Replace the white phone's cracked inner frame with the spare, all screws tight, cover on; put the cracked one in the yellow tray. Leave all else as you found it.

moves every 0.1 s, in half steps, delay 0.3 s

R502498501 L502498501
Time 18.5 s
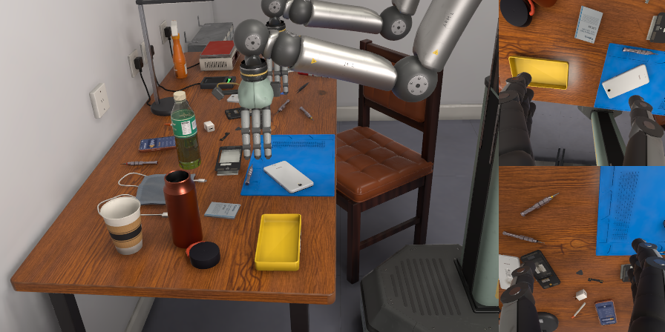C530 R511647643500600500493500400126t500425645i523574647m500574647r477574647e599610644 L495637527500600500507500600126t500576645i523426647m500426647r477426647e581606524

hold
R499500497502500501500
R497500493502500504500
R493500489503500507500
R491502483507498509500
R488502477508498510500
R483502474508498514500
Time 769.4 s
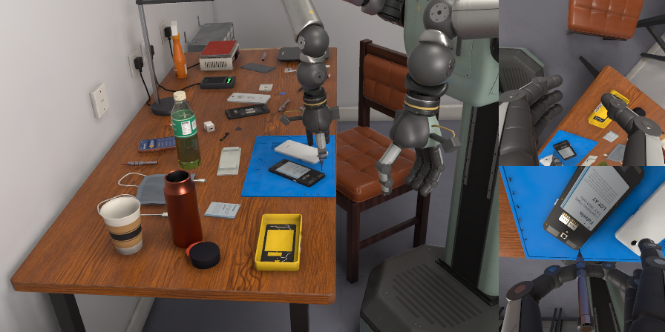C530 R535672566508600503467500594005t500487629i523581644m500510631r477581644e517558624 L563635465484598493411483459053t500536645i523466646m500466646r477466646e641552442

R499498497498380499500
R499498497500382500500
R501498498500384500500
R500498500500412500500
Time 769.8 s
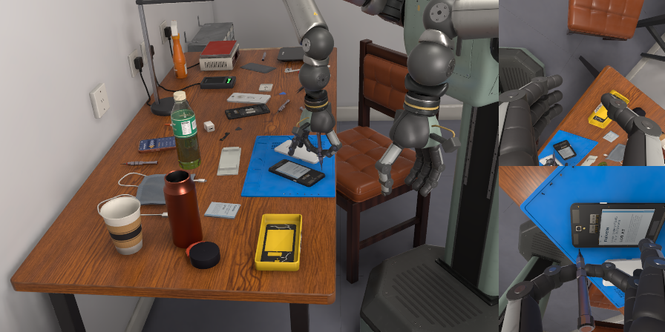C530 R534672566504600508410500543005t500487629i523581644m500510631r477581644e519555618 L563636464484598493411483459053t500536645i523466646m500466646r477466646e641552442

R502498501500460500500
R502500501500490500500
R501500503
hold
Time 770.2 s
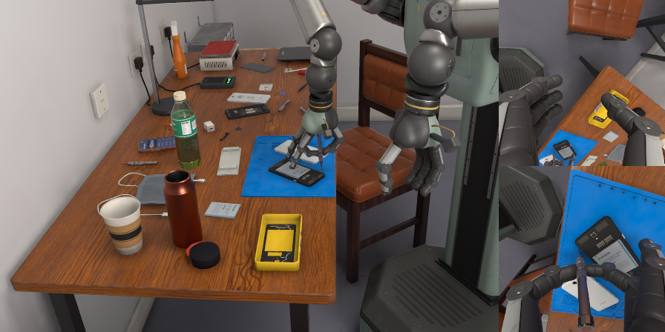C530 R534672565497600509404500472005t500487629i523581644m500510631r477581644e521552614 L563636464484598493411483459053t500536645i523466646m500466646r477466646e641552442

R502504501
R503514502
R503514502
hold
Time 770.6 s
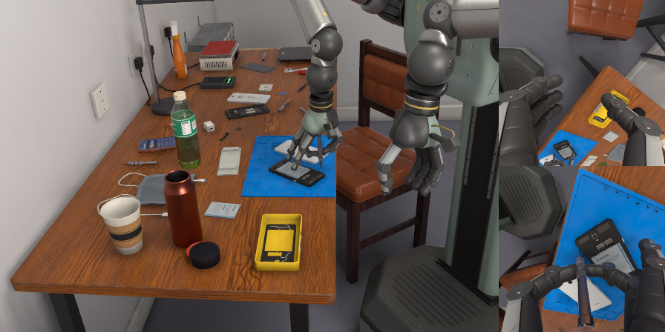C530 R534672565497600509404500471005t500487629i523581644m500510631r477581644e520553613 L563636464484598493411483459053t500536645i523466646m500466646r477466646e641552442

R501502503498530499500e496508502
R500502504497578501500
R501504505499610502500
R503502507500618500500e485528529
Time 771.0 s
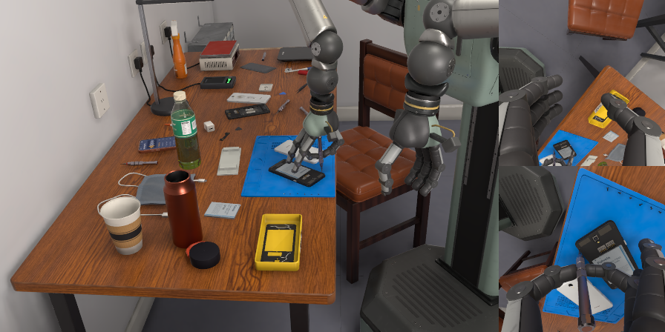C530 R534674565497600509403500474005t500487629i523581644m500510631r477581644e520554613 L563636464484598493411483459053t500536645i523466646m500466646r477466646e641552442

R503502507500622500500
R504504505500620500500
R504504505500620500500e486524538
R506502506498622499500
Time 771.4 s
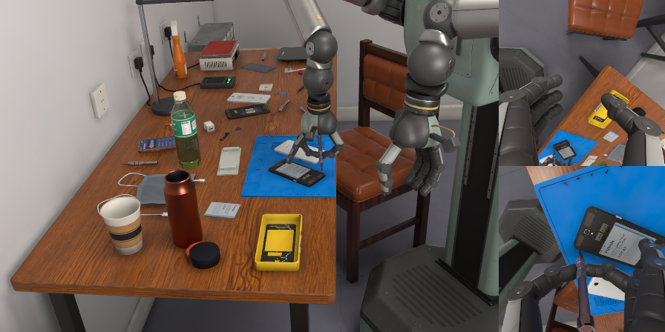C530 R534674565505600507420499560005t500487629i523581644m500510631r477581644e517559620 L563636464484598493411483458053t500536645i523466646m500466646r477466646e641552442

R505502503500622500500
R506504501500620500500
R506504501500618500500e494522526
R506504501500620500500
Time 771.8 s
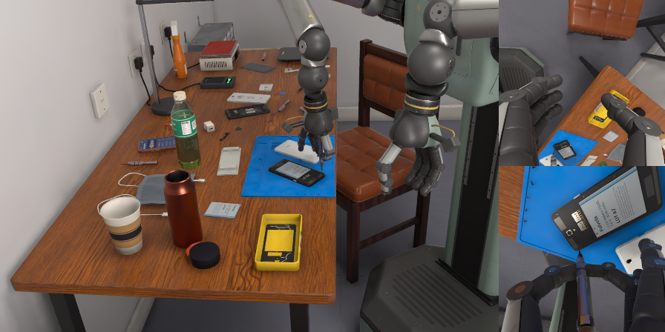C530 R535674566508600500497500600005t500487629i523581644m500510631r477581644e515564628 L563636465484598493411483459053t500536645i523466646m500466646r477466646e641552442

R505504499500620500500
R505502499500620500500e496518507
R503502499500620500500
R503504499500620500500e496512495
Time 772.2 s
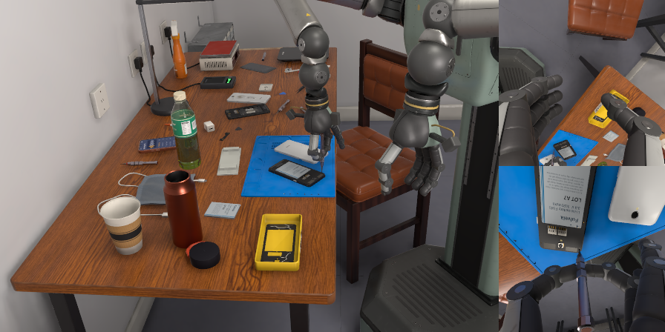C530 R536674565505600493576501566005t500487629i523581644m500510631r477581644e514569633 L563636465484598493411483459053t500536645i523466646m500466646r477466646e641552442

R503504499498620499500
R501502498498622499500e499512478
R499502497500622500500
R498504499500620500500e498506468
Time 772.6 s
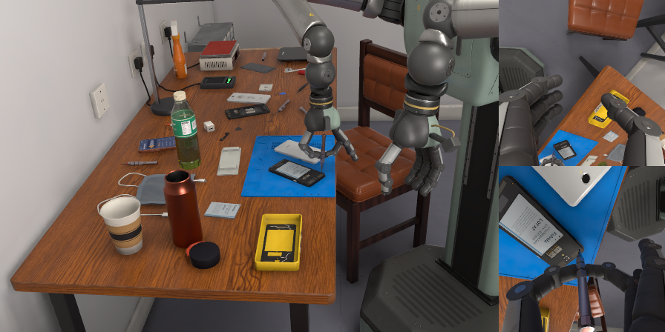C530 R536674564498600491599501483005t500487629i523581644m500510631r477581644e513571633 L563636465484598493411483458053t500536645i523466646m500466646r477466646e641552442

R498504499500620500500
R500502500500620500500
R499502502498620499500e505488468
R496504502498622499500e506480474
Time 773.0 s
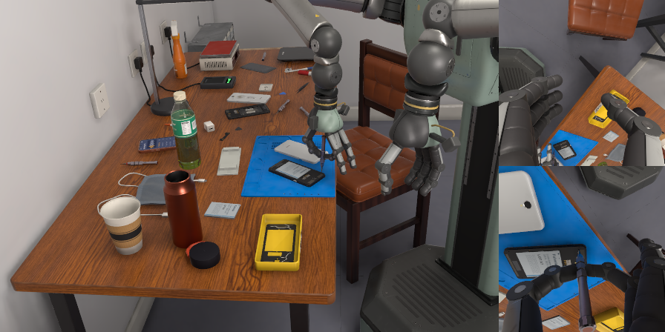C530 R535674564491600496548500412005t500487629i523581644m500510631r477581644e513572626 L563635465484598493411483459053t500536645i523466646m500466646r477466646e641552442

R496502502500620500500
R498502503500620500500e503496479
R498502503500588500500e505484484
R501502503500540500500
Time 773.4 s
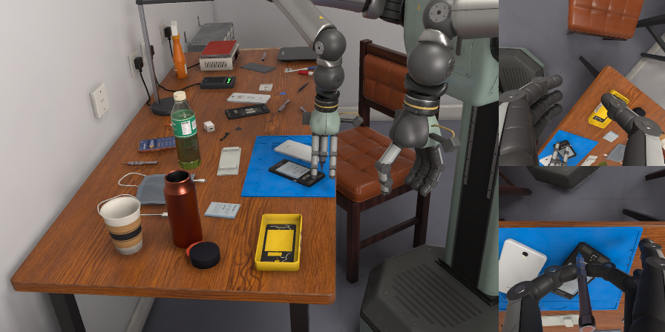C530 R535674564491600502472500404005t500487629i523581644m500510631r477581644e513570621 L563636465484598493411483459053t500536645i523466646m500466646r477466646e641552442

hold
R501502503
hold
R501498503
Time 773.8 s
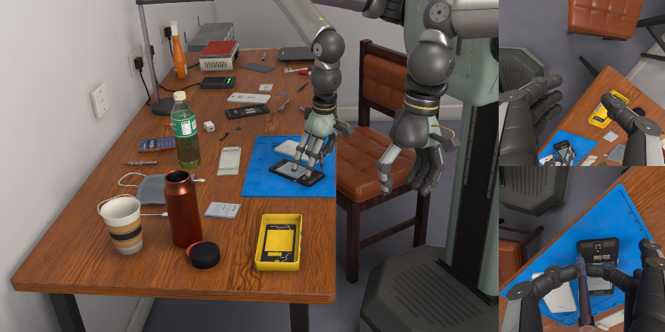C530 R534674564493600507429500429005t500487629i523581644m500510631r477581644e514568619 L563636464484598493411483459053t500536645i523466646m500466646r477466646e641552442

R501488503
R502486501500470500500
R503492499500422500500e503482507
R504498500498392499500e505486508
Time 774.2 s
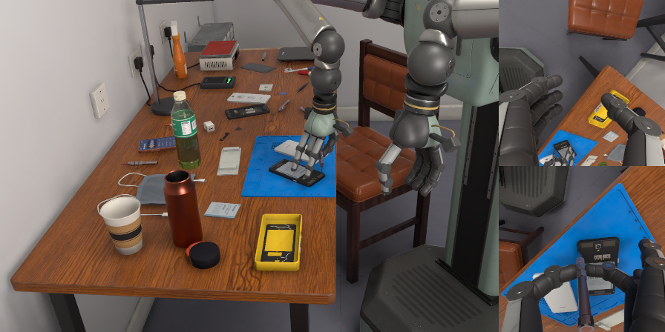C530 R534673564493600506431500427005t500487629i523581644m500510631r477581644e514567619 L563636464484598493411483459053t500536645i523466646m500466646r477466646e641552442

R504498500498384499500
R503498502500382500500
R505500503500382500500e502490520
R505498503500382500500
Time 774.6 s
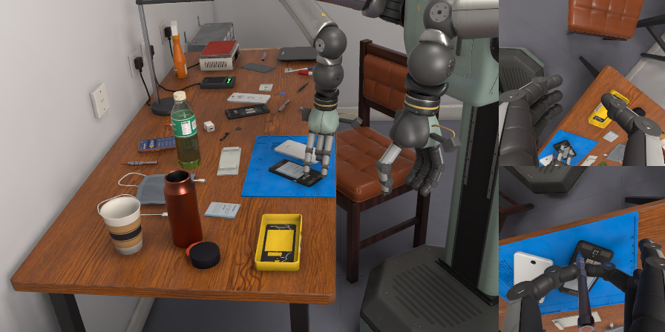C530 R535672564491600500493500400005t500487629i523581644m500510631r477581644e515564621 L563635464484598493411483459053t500536645i523466646m500466646r477466646e641552442

R504498505500382500500
R504498505498380499500e502496529
R503500507498380499500
R501500505500382500500e502492520
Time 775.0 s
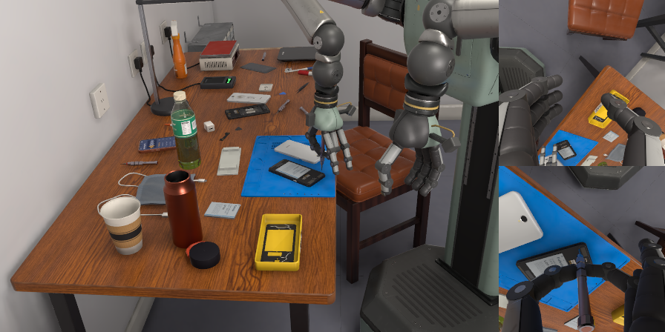C530 R536672564494600493580500440005t500487629i523581644m500510631r477581644e515563627 L563636464484598493411483458053t500536645i523466646m500466646r477466646e641552442

R501500505500382500500
R500498504500382500500
R500498504500382500500e504484498
R500498504500382500500
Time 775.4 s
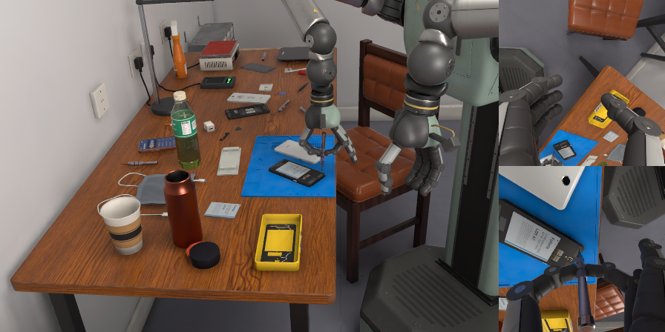C530 R536672565501600491599500513005t500487629i523581644m500510631r477581644e516561631 L563636465484598493411483458053t500536645i523466646m500466646r477466646e641552442

R498498503499382502500
R498500503500380500500
R498498503500380500500e499500478
R496498502500380500500
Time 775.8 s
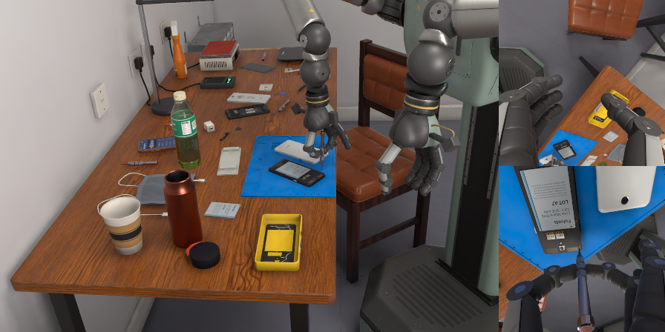C530 R536672565507600496542500591005t500487629i523581644m500510631r477581644e517558629 L563636465484598493411483459053t500536645i523466646m500466646r477466646e641552442

R497498501500382500500
R497498501500382500500e503500472
R500498500500380500500
R498500499500380500500
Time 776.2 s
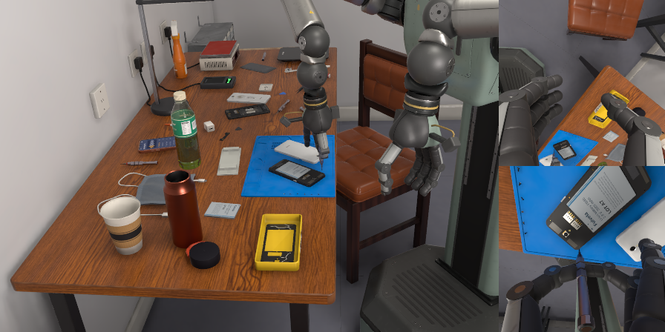C530 R535672566508600503466500594005t500487629i523581644m500510631r477581644e517557623 L563636465484598493411483459053t500536645i523466646m500466646r477466646e641552442

R498498499500382500500
R499498497500382500500e515476467
R501498498500382500500
R501498498500412500500
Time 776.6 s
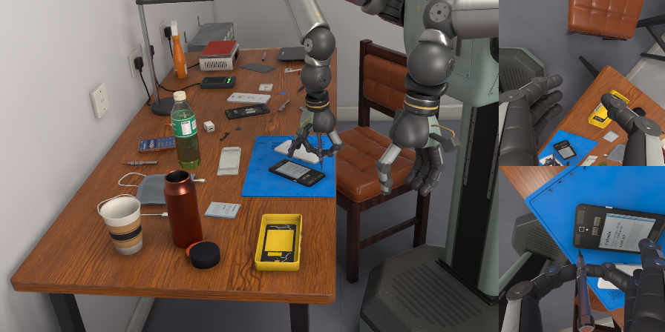C530 R534672565501600509402499522005t500487629i523581644m500510631r477581644e519555617 L563636464484598493411483459053t500536645i523466646m500466646r477466646e641552442

R501500503500460500500
hold
hold
R502500501
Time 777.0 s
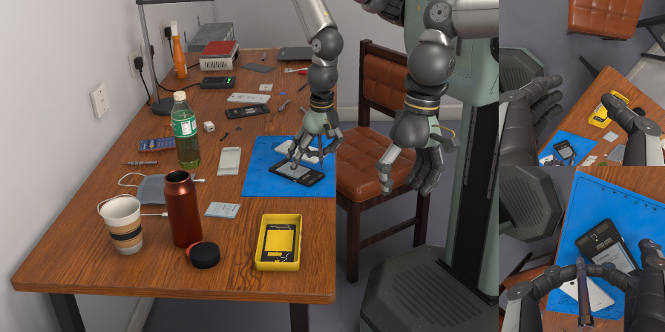C530 R534672565496600509404499471005t500487629i523581644m500510631r477581644e521551613 L563636464484598493411483459053t500536645i523466646m500466646r477466646e641552442

R502508501
R501514503
R501510503
R502502504498508499500
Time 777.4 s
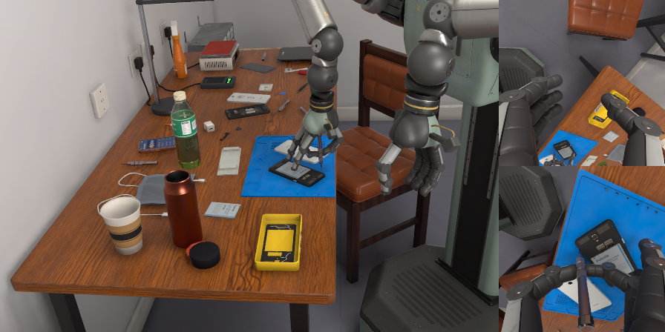C530 R534673565497600508404499471005t500487629i523581644m500510631r477581644e521552612 L563636464484598493411483459053t500536645i523466646m500466646r477466646e641552442

R502502504498548499500e494510506
R501502505500594500500
R501502505500616500500
R503502507500620500500
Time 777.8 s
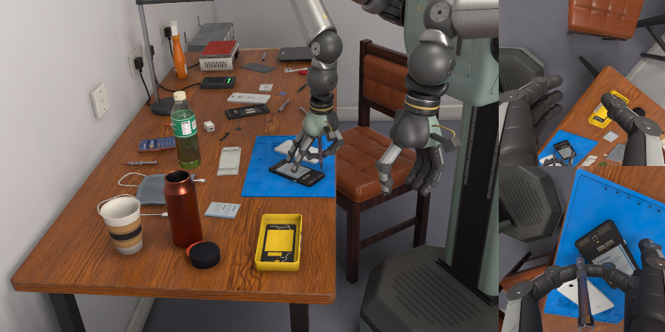C530 R534674565499600508400499495005t500487629i523581644m500510631r477581644e520553613 L563635464484598493411483459053t500536645i523466646m500466646r477466646e641552442

R505502508500620500500e485528533
R506502506500620500500e486524538
R507502504500622500500e486530538
R505502503500622500500e488526540
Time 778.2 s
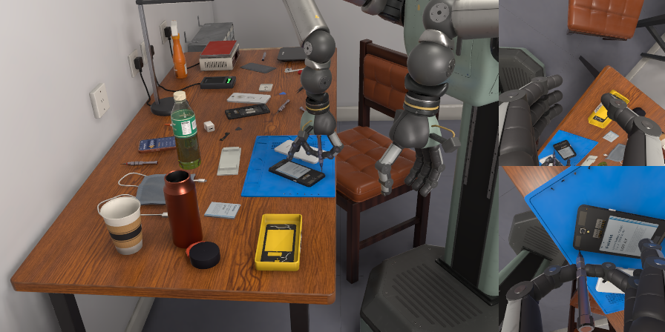C530 R534674566505600507425499566005t500487629i523581644m500510631r477581644e517558620 L563636464484598493411483459053t500536645i523466646m500466646r477466646e641552442

R505502503500620500500
R506502501500620500500
R506502501500620500500e493524528
R504502500498622499500
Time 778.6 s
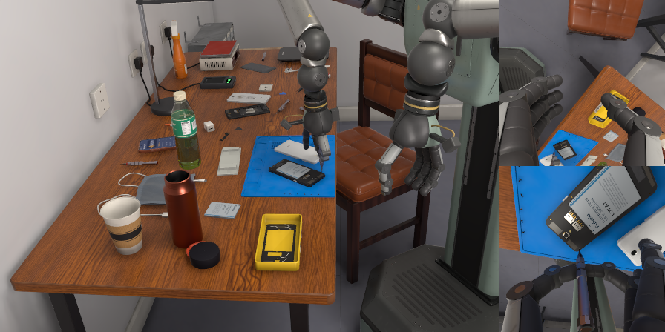C530 R535674566508600499505500600005t500487629i523581644m500510631r477581644e515563628 L563636465484598493411483459053t500536645i523466646m500466646r477466646e641552442

R505502499498618499500e496518514
R505502499500620500500
R504502498500620500500
R503502499500620500500e497514489
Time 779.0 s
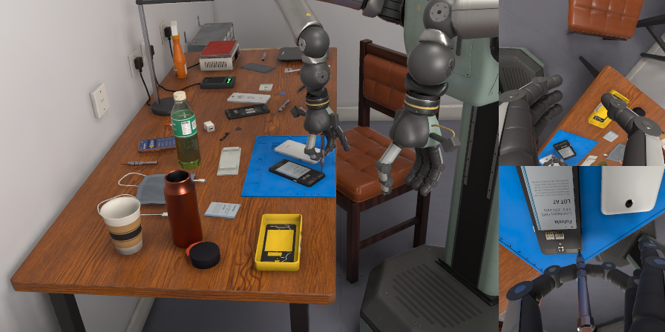C530 R536674565505600492581501559005t500487629i523581644m500510631r477581644e514568633 L563635465484598493411483459053t500536645i523466646m500466646r477466646e641552442

R501502498500620500500
R501502498500620500500e497504477
R501502498500620500500
R498502499500620500500
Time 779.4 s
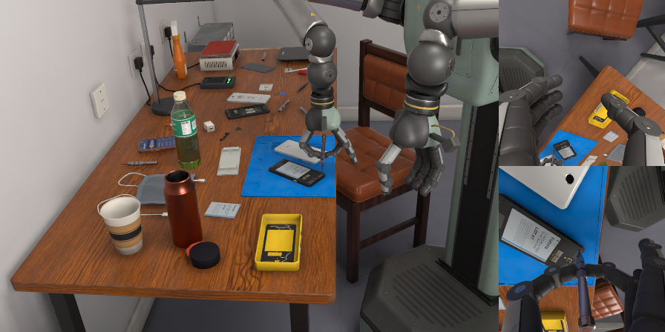C530 R536674564497600491597501474005t500487629i523581644m500510631r477581644e513570632 L563636465484598493411483459053t500536645i523466646m500466646r477466646e641552442

R498502499498618499500e500510469
R498502499498620499500
R499502502500620500500e503490467
R498502503500620500500e507482469
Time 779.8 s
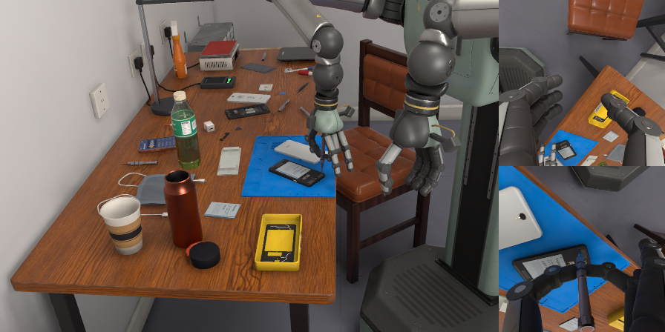C530 R535674564491600496541500409005t500487629i523581644m500510631r477581644e513571626 L563635464484598493411483459053t500536645i523466646m500466646r477466646e641552442

R498502503500622500500
R498502503500612500500e498508492
R498502503500572500500
hold
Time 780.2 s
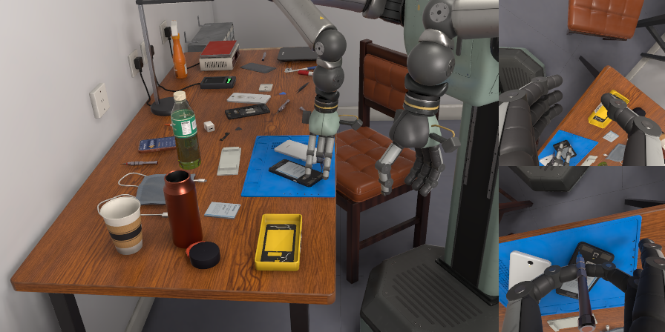C530 R535674564492600504454500411005t500487629i523581644m500510631r477581644e513570621 L563636464484598493411483458053t500536645i523466646m500466646r477466646e641552442

hold
hold
R501494503
R501486503500492500500e507474497
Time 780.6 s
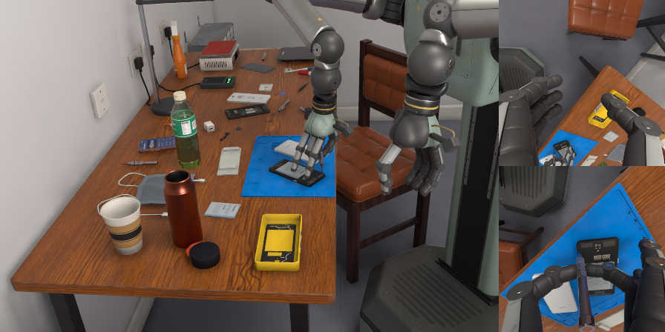C530 R534674564493600506429500429005t500487629i523581644m500510631r477581644e513570620 L563636465484598493411483459053t500536645i523466646m500466646r477466646e641552442

R502488501500452500500e510462494
R504494500500408500500e509470501
R506498501498386499500
R504498500498382499500
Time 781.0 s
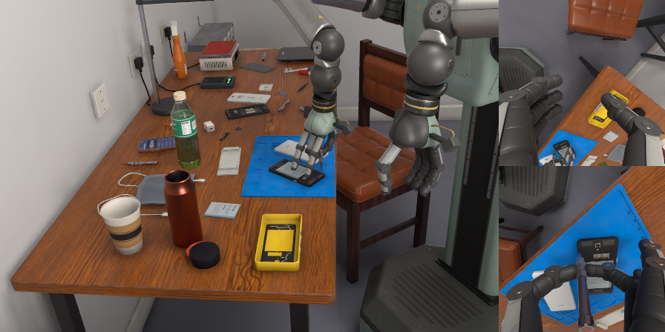C530 R534672564492600505441500419005t500487629i523581644m500510631r477581644e514565619 L563635464484598493411483459053t500536645i523466646m500466646r477466646e641552442

R505500503500380500500
R505500503500380500500
R505498503500382500500
R504498505500382500500e500496528
